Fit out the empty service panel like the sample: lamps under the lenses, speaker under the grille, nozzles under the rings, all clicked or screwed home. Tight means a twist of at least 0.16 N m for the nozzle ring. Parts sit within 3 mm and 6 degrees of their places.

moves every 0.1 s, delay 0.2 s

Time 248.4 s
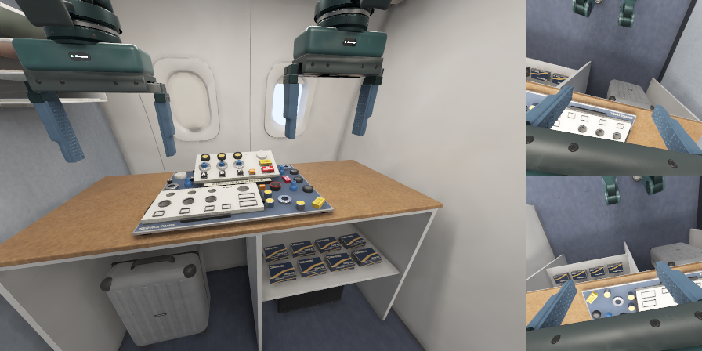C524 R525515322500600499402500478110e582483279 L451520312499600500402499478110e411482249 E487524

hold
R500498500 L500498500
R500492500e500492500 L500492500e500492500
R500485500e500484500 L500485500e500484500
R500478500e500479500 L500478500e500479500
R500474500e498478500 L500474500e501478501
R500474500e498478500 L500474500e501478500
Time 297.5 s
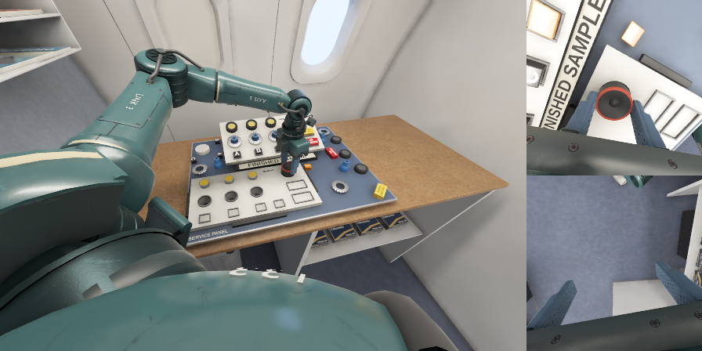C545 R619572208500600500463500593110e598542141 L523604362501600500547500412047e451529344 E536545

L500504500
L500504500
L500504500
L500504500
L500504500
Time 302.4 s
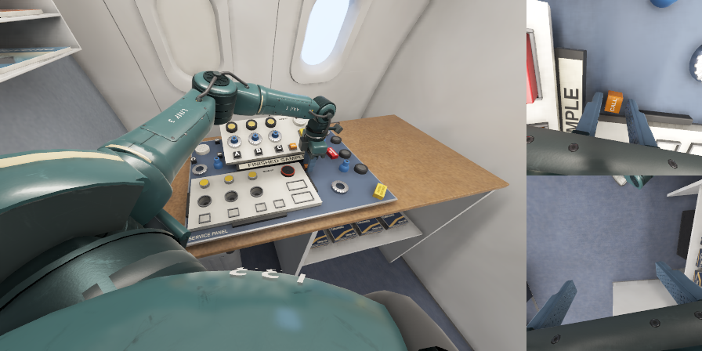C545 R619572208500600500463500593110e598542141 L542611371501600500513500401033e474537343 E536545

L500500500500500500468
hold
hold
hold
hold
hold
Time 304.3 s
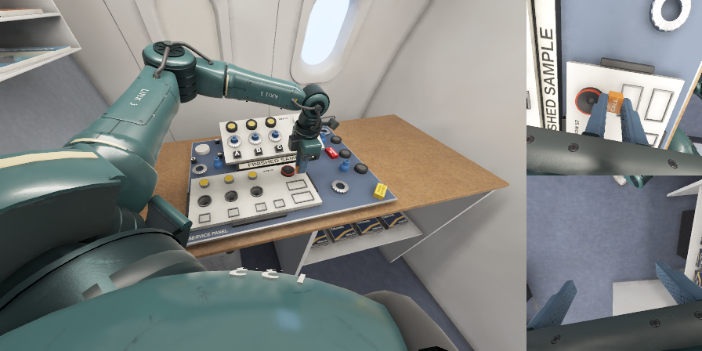C545 R619572208500600500463500593110e598542141 L527597349501600501518501402019e453525344 E536545

L473506459499497501500e478497497
L478508467499498501500e483500498
L482509475499498500500e487503498
L489509484
L495507492500500500500
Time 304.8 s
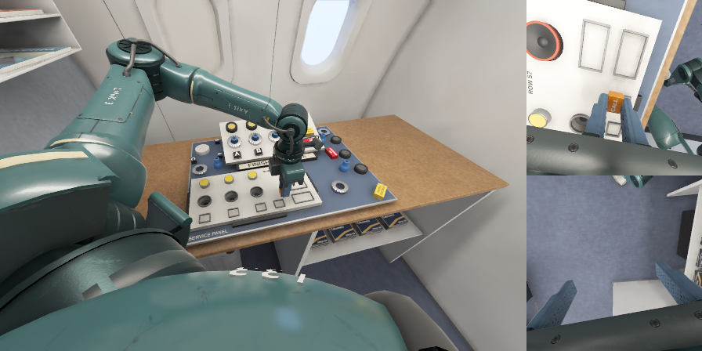C545 R619572208500600500463500593110e598542141 L514601330501600500523500403019e441525343 E536545

L498505497
hold
hold
hold
L500502500
L499503500
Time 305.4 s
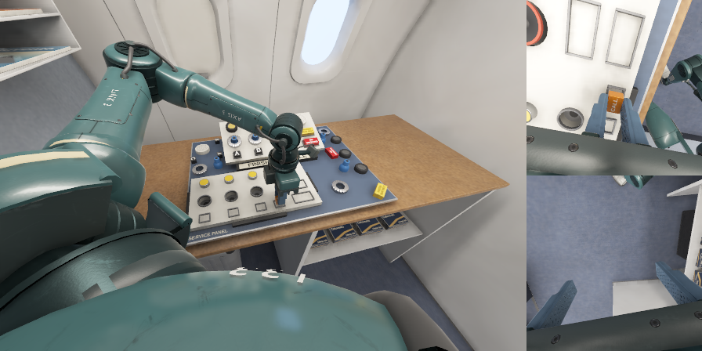C545 R619572208500600500463500593110e598542141 L512603328501600500523499403019e441525343 E536545

L499504500
L500505500
L500505500
L500505500
L500503500
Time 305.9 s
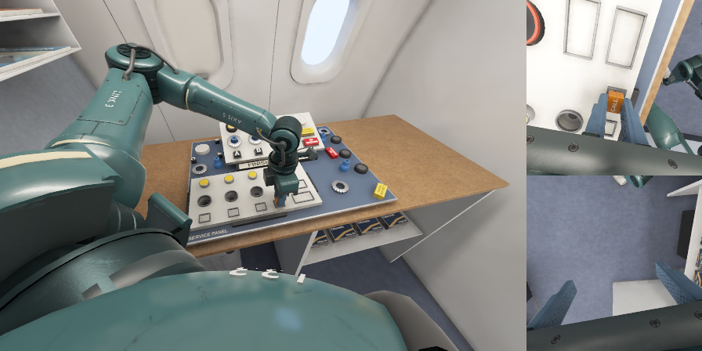C545 R619572208500600500463500593110e598542141 L512605328501600500523499403019e441526343 E536545

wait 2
L500504500
L500507500
L500509500
L500510500
hold
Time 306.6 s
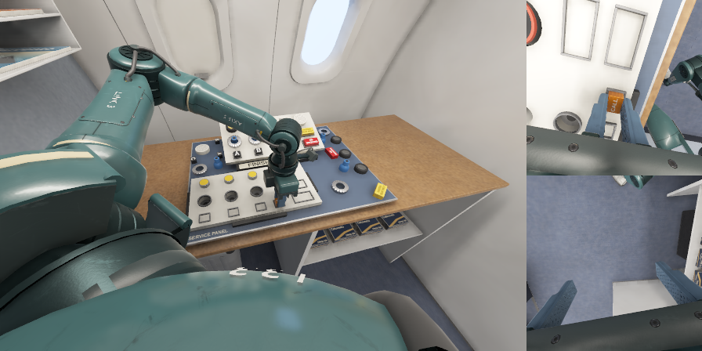C545 R619572208500600500463500593110e598542141 L512606328501600500523500403019e441527343 E536545

hold
L500507500
L500504500
L500502500
L500500500
hold
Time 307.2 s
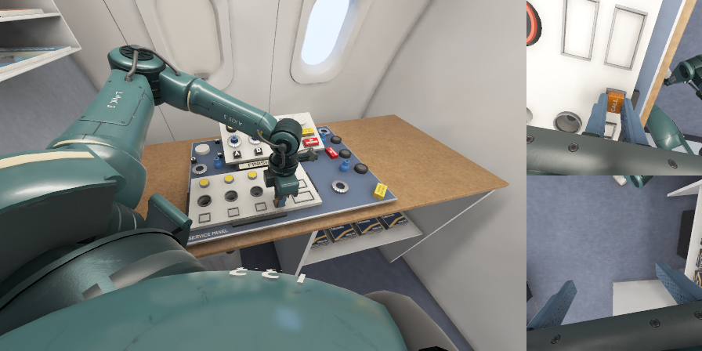C545 R619572208500600500463500593110e598542141 L512605328501600500523500403019e441527343 E536545

L500499500
hold
hold
L500499500500500500510
L500499500500500500509
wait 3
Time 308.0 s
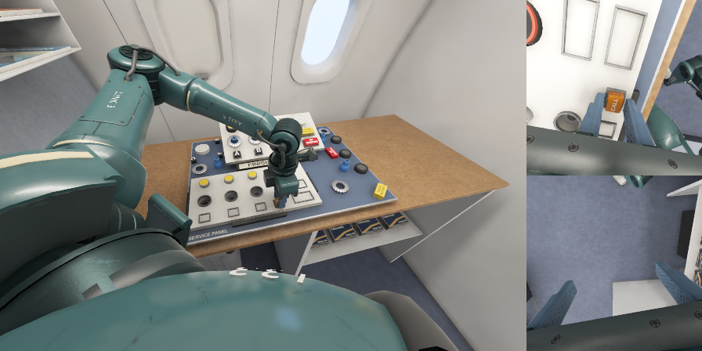C545 R619572208500600500463500593110e598542141 L512605328501600500523500403028e441527343 E536545

hold
Le497506501
Le496515501
Le495523501
Re499499499 Le493527501
Le494527501
Le495526499
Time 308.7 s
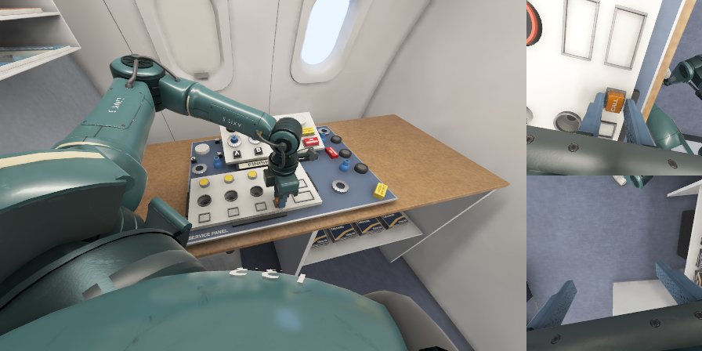C545 R619571208500600500463500593110e598542141 L512605328501600500523500403028e439535343 E536545

Le497527498
Re500500500 Le497525498
Le498526497
Le498525497
L500500501e500517497
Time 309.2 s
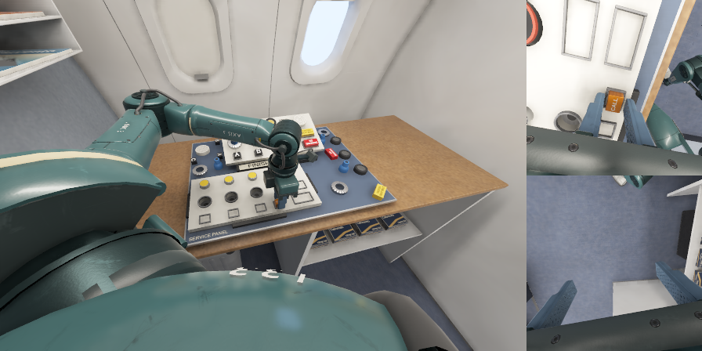C545 R619572208500600500463500593110e598542141 L512606328501600500523499403028e437549342 E536545

hold
L500500500
hold
hold
L500494500
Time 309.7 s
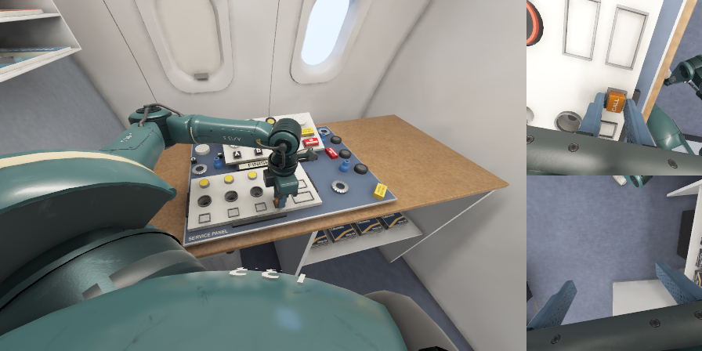C545 R619572208500600500463500593110e598542141 L512605328501600500523499403028e437553342 E536545

L498487502
L491485508500499500500
L481487516500496500500
L469488526500491500500
L461488533500487501500
